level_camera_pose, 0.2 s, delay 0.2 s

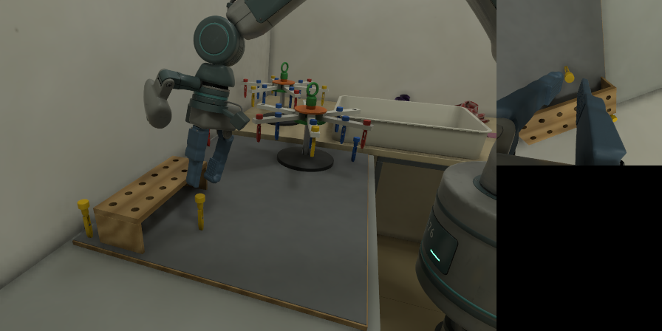R -93 274 540, -18 97 -16, -73 -25 -64, 28. Base. Camera 409, 1 41 91, 100 -3 0
R477568385482597484427475436028 B500500500

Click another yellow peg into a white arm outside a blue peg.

R476574385
